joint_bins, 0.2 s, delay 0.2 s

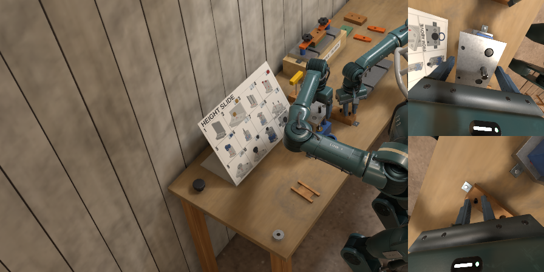R joints 99 47 -109 117 -89 77 -72, 393 -177 58, -1 0 -100, 63 78 -1, 24. L joints 99 13 -87 87 -81 96 -15, 449 -3 184, 0 0 -100, -100 0 0, 93. Torso joints 331. Base. Camera -235 1193 1531, 52 -46 -72, -77 -62 -15

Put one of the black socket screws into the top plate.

128 128 128 128 128 128 128 0 128 128 128 128 128 128 128 215 128 128 128 128
